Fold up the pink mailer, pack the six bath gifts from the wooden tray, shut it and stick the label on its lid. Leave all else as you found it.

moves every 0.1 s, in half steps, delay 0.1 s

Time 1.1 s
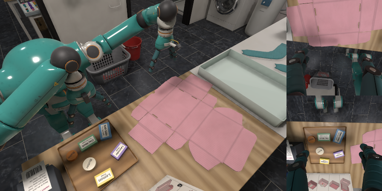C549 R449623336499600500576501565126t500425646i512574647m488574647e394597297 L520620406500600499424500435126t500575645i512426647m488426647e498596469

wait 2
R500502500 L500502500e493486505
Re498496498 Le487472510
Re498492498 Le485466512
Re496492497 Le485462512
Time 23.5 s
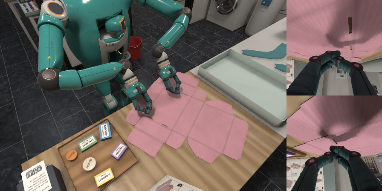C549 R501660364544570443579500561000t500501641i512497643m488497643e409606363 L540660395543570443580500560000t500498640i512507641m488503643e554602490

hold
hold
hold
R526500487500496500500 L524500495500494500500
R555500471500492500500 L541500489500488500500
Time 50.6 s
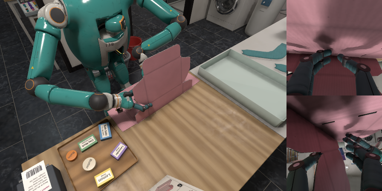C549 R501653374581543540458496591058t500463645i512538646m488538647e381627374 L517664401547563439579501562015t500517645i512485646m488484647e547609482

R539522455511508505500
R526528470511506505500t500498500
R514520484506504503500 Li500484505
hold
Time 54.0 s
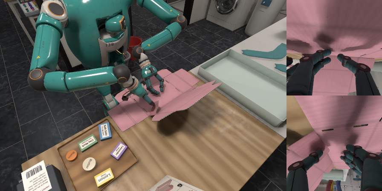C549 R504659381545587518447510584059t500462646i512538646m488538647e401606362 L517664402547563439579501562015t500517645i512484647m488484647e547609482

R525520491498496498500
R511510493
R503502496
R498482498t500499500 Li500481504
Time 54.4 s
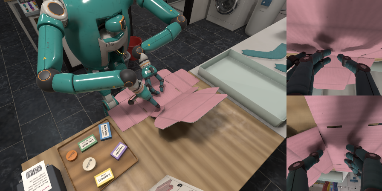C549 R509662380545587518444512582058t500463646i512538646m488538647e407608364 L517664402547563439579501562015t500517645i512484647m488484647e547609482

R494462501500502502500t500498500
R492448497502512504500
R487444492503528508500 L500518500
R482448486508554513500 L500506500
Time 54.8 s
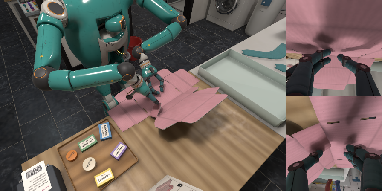C549 R507653380545588516450511586059t500462645i512538646m488538647e406604362 L518664402547563439578501562015t500517645i512484646m488484647e547609482

R477454477510576519500 L500488500502500502500
R472462469513586523500 L500468498501502508500
R469466462513590523500 L504454498498502518500i500503499
R467470450513592523500 L512456500495504537500i500514497
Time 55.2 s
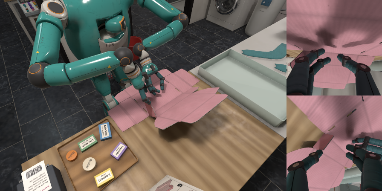C549 R501643373536593499505500600060t500461646i512538646m488538647e406598360 L518659401544566439579504561024t500517645i512467651m488484647e549607483

R468474436511590523500 L520460499494506549500i500516496
R474478425511578521500 L526470499494508549500e540462574
R482484422510566517500 L528480496493506543500e529470565
R487490433508550513500 L524490495494504535500e518482548
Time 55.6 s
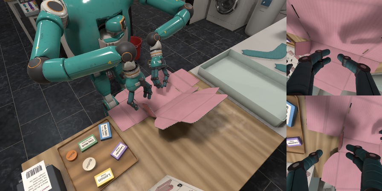C549 R494637359517598489563498577060t500461646i512538646m488538647e410592360 L522651401517574435575533557016t500517645i512482647m488484647e557599496

R492494451503534510500 L518496496495504525500i500501500
R495500474501518506500 L510502499498502512500i500501500
hold
hold
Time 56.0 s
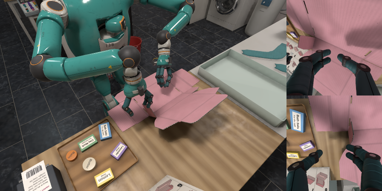C549 R492635350508599489579500561060t500461646i512538646m488538647e413589360 L525650400505574432570546555016t500517645i512484647m488484647e560597504

hold
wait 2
R500504502 L500504502
hold
hold
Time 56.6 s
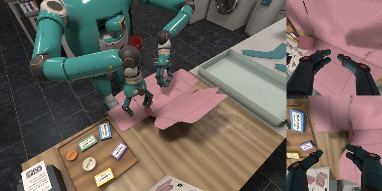C549 R492636350508599489579500562060t500461646i512538646m488538647e413590360 L525650400505574433570546555015t500517645i512484647m488484647e560597504

hold
B499502500
B495507499
B489515498
L501500504 B484522497
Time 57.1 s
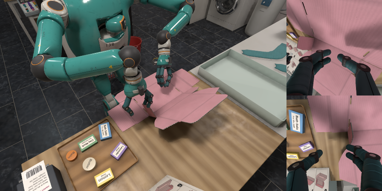C549 R493636352508599489579500561060t500461646i512538646m488538647e413590361 L525650402505574433570545555015t500517645i512484647m488484647e560597505

B480528497
B478531497
B479530496
B480528496
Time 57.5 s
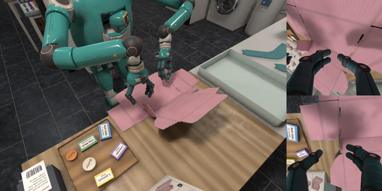C549 R494636367508599489579500561060t500461646i512538646m488538647e415590376 L527650417504574432571546554015t500517645i512484647m488484647e563597518

B483524497
B487519498
B492511499
hold
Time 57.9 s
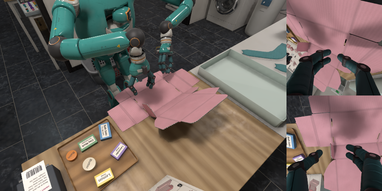C549 R496636379508599488580501560060t500461646i512538646m488538647e416590389 L529650428503573432571546553015t500517645i512484647m488484647e566597530

hold
hold
hold
hold
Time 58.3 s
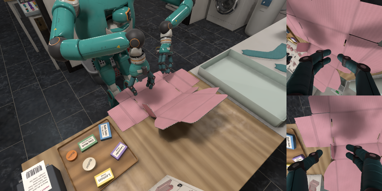C549 R496636378508599489580500560060t500461646i512538646m488538647e416590390 L529650428503574433571546553015t500517645i512484647m488484647e566597531

hold
hold
R502510482502496498500t500502500i500498500m500498500 L492502473t500499500i500502500m500502500
R506522467503494496500t500510500i500490500m500490500 L483504446t500496500i500505500m500505500
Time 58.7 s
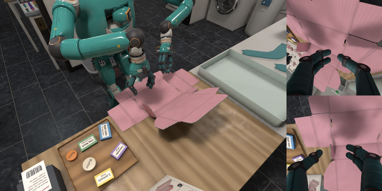C549 R496636378508599489580500560060t500461646i512538646m488538647e416590390 L529650427503574432571546553015t500517645i512484647m488484647e566597531

R509542461503492496500t500504500i500497500m500497500 L474514423500498500500
R513556462503492496500t500515497i500488498m500488498 L472524411t500496500i500505500m500505500
R513566472t500505500i500495500m500495500 L476536420500498500500t500497499i500503499m500503499
R510564485500498498500t500505500m500495500 L482546442500496500500t500490496i500508497m500508497
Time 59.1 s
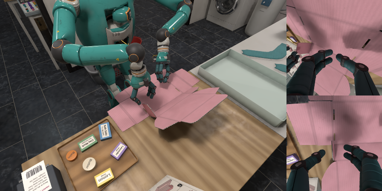C549 R498646370512599493576496564041t500471645i512530646m488530646e417593391 L523654410504574433571546554006t500512645i512489647m488489647e560601516

R507550495t500503500i500498500m500497500 L490554469t500498499i500502499m500502499
R504532498t500515495i500488497m500488497 L495552493t500494497i500505498m500506498
R502514498t500504499i500497499m500497499 L500538502t500505502i500497501m500497501
Rt500496502i500501501m500501501 L500524500t500499500i500501500m500501500
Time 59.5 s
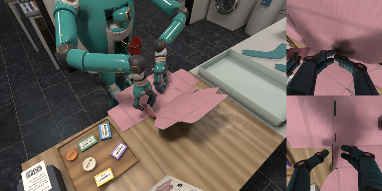C549 R499656368512599492576496565025t500481643i512522645m488522645e419598392 L522665404505574433570545555000t500507643i512493645m488494645e553608509

Rt500491503 L502518502t500496499i500503500m500503499
Lt500494498i500505499m500506498
Lt500495498
Lt500506503i500496503m500495502
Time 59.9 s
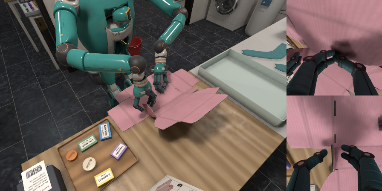C549 R499656369512599492576496565035t500474645i512526646m488525647e419599392 L521665404504573432570546554000t500504642i512494644m488495645e553609509

Li500495504m500495502
hold
R502496498 Lt500506503i500494505
R501496496 Lt500507503
R501496496 Lt500508504i500493505
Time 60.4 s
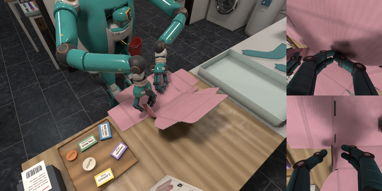C549 R499656369512599492576496565035t500473645i512526647m488525647e419599392 L521665404504573432570547554000t500506643i512494644m488491646e553609509

R502498498 Lt500509504i500492505
Lt500510504i500491505
Lt500511504i500491504
Rt500505500i500495500m500495500 Lt500512504
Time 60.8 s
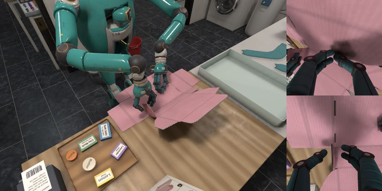C549 R499656368512599492576496565035t500473645i512526647m488525647e419599392 L521665404504573432570547554000t500506644i512491647m488491646e553609509

Lt500513505
Ri500495500m500495500 Lt500515506i500499500
Rt500505500i500495500m500495500 Lt500516506i500504498
Rt500505500i500495500m500495500 Lt500517506i500505497
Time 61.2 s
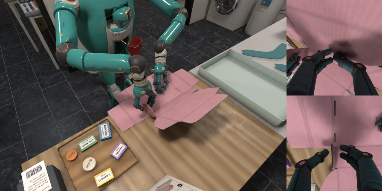C549 R499656368512599492576496565027t500478645i512521647m488521647e419598392 L522666404505573432570546555001t500506643i512485650m488491646e553609509

Ri500495500m500495500 Lt500518506i500505497
Rt500505500i500495500m500495500 Lt500518507
Rt500505500i500495500m500495500 Lt500519507
Ri500495500m500495500 Lt500519507
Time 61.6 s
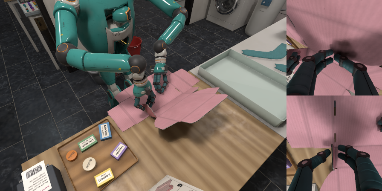C549 R499655368512599492576496565016t500483645i512516647m488516647e419598392 L521665404505573432570546554000t500507643i512490647m488491646e553609509

Rt500505500i500495500m500494500 Lt500519507
Rt500505500i500495500m500494500 Lt500520506
Ri500495500m500494500 Lt500520506
Rt500505500i500495500m500494500 Lt500521506
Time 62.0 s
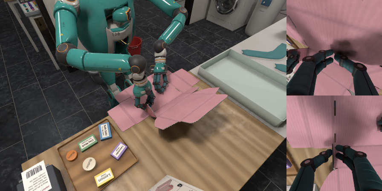C549 R499655368512599492576496565005t500488645i512511647m488510647e419598392 L521665404505573432570546554001t500508644i512490646m488491646e553609509

Rt500499500i500495500m500499500
Rt500503498i500498499m500497498
Rt500506497i500497498m500495497
Rt500510495i500496497m500493496
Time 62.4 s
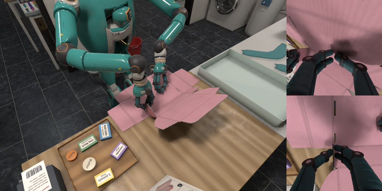C549 R499655369513599492576496565001t500489646i512507647m488507647e419598392 L521665404505573432570546554001t500509644i512490646m488491646e553609509

Rt500509496m500494497
R502502500500502500500i500495498
R501504508496506502500t500508497m500493497
R500508516491512505500
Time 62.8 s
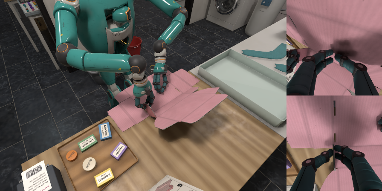C549 R499656369512599491577496564000t500491645i512507646m488507646e419599392 L521665404505573432570546554001t500509644i512490646m488491646e553609509

R499514522489522507500
R498522529491530507500
R499528526495534505500
R503530522498538500500
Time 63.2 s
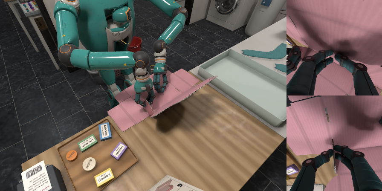C549 R499659374505598482587504550000t500491645i512507646m488507646e421600393 L521665404505573432570546554002t500509644i512490646m488491646e553609509

R508530517501542496500
R511530511503538494500
R508534503503526496500
R506536497504516498500
